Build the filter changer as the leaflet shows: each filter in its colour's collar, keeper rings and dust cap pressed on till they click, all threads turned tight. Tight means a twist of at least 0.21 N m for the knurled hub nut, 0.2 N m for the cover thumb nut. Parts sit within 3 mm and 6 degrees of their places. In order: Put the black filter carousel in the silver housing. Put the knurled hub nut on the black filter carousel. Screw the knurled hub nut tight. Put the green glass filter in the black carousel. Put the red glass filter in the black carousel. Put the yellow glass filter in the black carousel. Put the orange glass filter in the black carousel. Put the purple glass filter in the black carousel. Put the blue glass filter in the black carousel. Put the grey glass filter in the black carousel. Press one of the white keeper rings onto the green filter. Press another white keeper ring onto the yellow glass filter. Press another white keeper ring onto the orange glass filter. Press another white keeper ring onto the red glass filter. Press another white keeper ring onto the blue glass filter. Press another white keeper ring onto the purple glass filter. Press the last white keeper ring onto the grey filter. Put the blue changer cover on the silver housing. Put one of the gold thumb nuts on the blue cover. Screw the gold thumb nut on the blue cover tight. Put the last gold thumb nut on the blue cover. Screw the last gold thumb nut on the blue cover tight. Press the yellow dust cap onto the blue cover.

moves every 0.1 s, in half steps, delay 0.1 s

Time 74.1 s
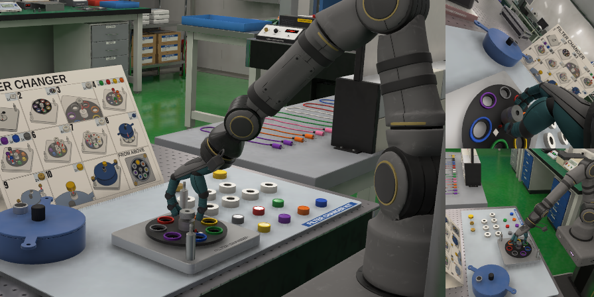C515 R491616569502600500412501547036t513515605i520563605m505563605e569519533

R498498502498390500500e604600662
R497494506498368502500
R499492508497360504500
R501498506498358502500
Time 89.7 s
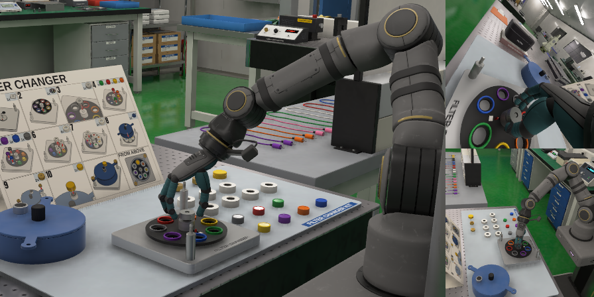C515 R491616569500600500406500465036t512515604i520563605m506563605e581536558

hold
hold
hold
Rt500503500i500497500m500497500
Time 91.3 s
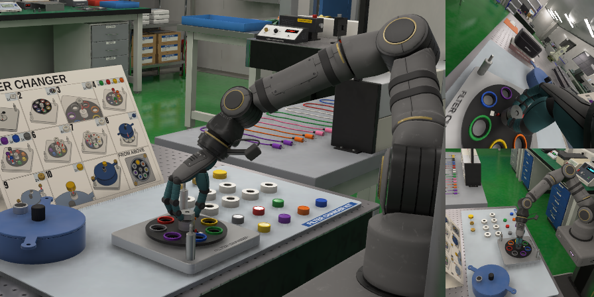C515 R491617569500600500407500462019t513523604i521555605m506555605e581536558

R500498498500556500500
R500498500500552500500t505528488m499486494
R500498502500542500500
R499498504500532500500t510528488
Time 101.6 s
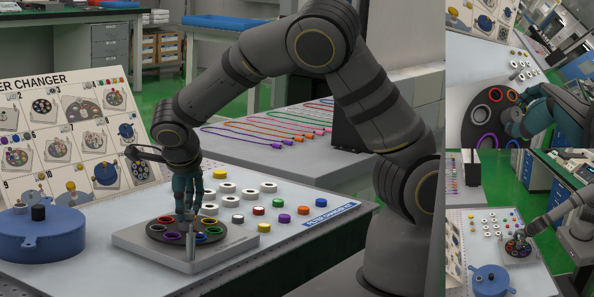C515 R490616570500600499536501593036t512515604i520564605m505563605e537527505

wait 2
R502498500502500498500
Rt500503500i500499500m500498500
Rt500505500i500496500m500495500
hold
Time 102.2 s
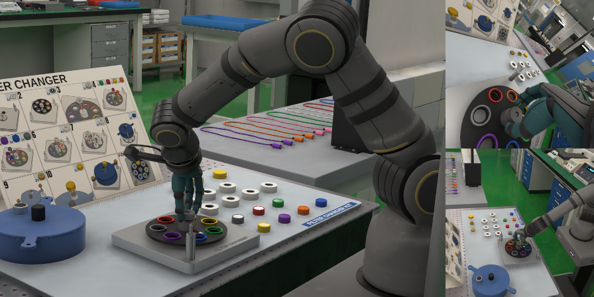C515 R491616570500600500536500593034t512516604i520563605m505563605e537527504

Rt500504500i500496501m500495500
R500500500t500504500i500497500m500495500
Ri500496500m500495500
Rt500499500i500495500m500501500
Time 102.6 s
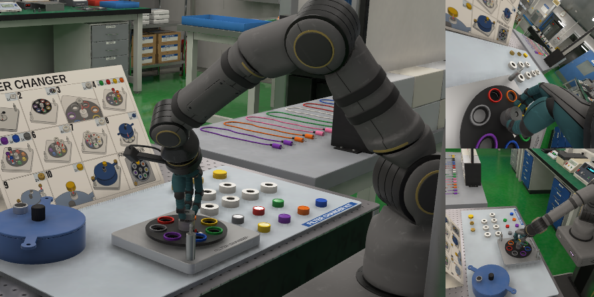C515 R491616569501600500536499593025t512521604i520558605m505557605e537527504

Rm500501500
Rt500501500i500501500m500499499
Rt501511498i499497499m500493498
Rt502518495i499493498m500490497
Rt501515496i499493498m500492497
R502500502500504500500t502517495i499492498m500491497
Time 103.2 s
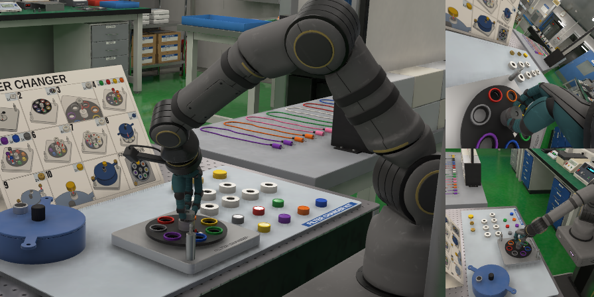C515 R491616569501600500536499593021t513523604i520556605m505556605e537527504

R502500502500522500500t502519494i499491497m499489496
R500500502500542500500
R500500502500558500500t502521493i499490497m499488496
R502500502500564500500t504523492
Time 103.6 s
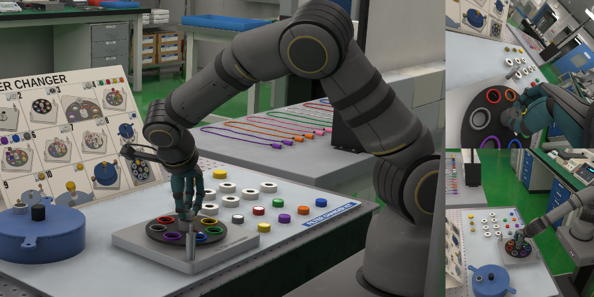C515 R490616569501600500553499585020t510523604i520554605m505556605e533530505

R502498502500566500500t506525491i498489497m500486495
R504498501500566500500t509528489i497489496m500484493
R504498501500566500500i497489496
R502500500500566500500t513528488
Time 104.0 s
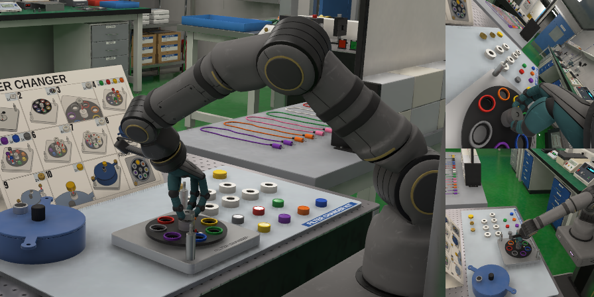C515 R491616570501600500581499559018t505524603i521554605m506556605e527537507

R500498502500566502500t514528489
R500498502500562502500t512521493i498491497m499488495
R502498502500544502500t504507499i499497499m499495499
R502500500500524500500t500499500i500501500m500499500
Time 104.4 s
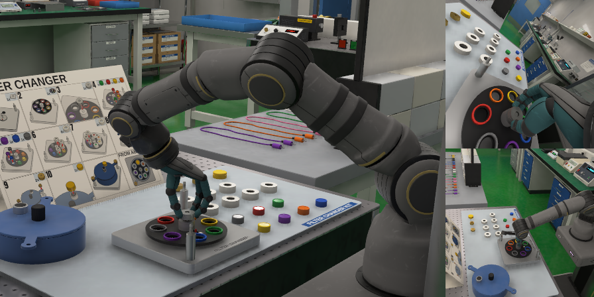C515 R490616570500600501596500527019t505524603i521554605m506557606e522542512

Rt500498500i500502500m500500499
Rt501498500i500503500m500501499
Rt501498500i499502500m500502499
Rt503493500i499506500m500505500
Rt505493501i499507501m499506500
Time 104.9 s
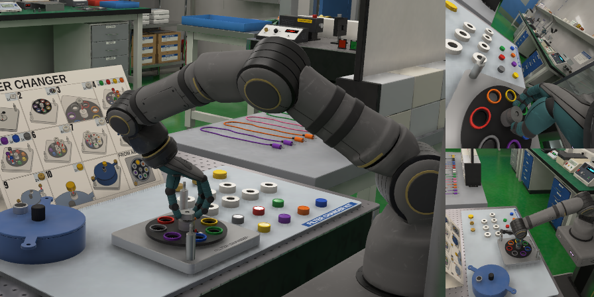C515 R490616570500600501597499524024t504521603i521557605m506559605e522543513

Rt506495501m499504500
Rt505498501i500502500
Rt504499501
Rm500499500
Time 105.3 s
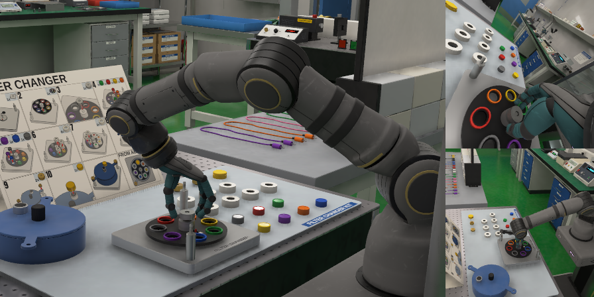C515 R490616570500600501597499524036t511515604i520563605m505564605e522543513

Rt502500500
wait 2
R502498500500476500500
R502498500500450500500
R500498500500420500500
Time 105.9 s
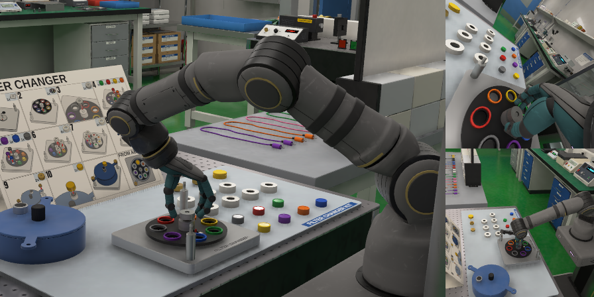C515 R491616570500600501594499534035t513515605i520563605m505563605e523541511

R500498500500402500500
R500496500500392500500
R502494500500394500500
R502484500500424500500
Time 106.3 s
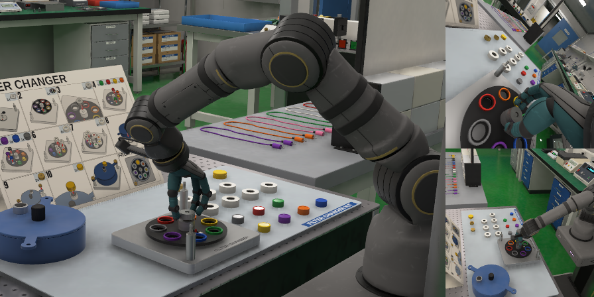C515 R491616570500600501559500581035t513515605i520563605m505563605e532531505

R502470502500458500500i500501500
R508454512500476500500t500505499i499499500m500498499
R518446524500474500500t500501500i500499500m500499500
R539450550500466502500t500504500m500498500
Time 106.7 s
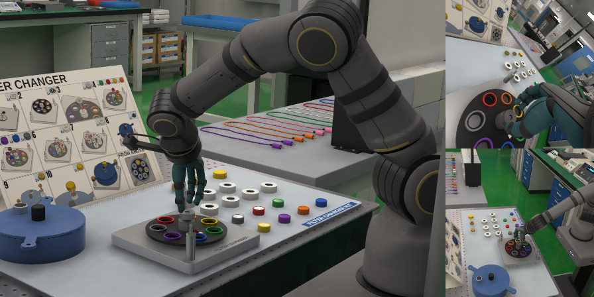C515 R492609571500600500538500593032t513517604i520562605m505562605e540525505

R559462574500464500500t500499500m500500501
R574480593500464500500t500499500
R579498598500464500500
R579512600500462500500
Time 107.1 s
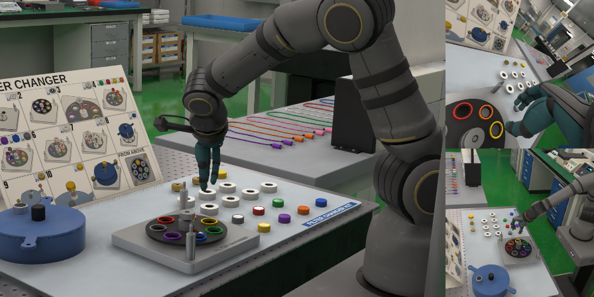C515 R502605584500600500517500599032t513517604i520562605m505562606e550519511

R581520601500462500500
R579526600500462500500
R579530598500464500500
R578532596500464500500
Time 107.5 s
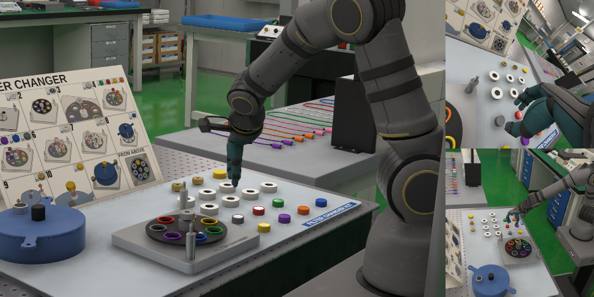C515 R516609601500600499494501600033t513517604i520562605m505562606e553519519

R576532596502464500500
R574530593502464500500e543512587
R571530591502466500500e556518592
R565528579500466500500e567522588
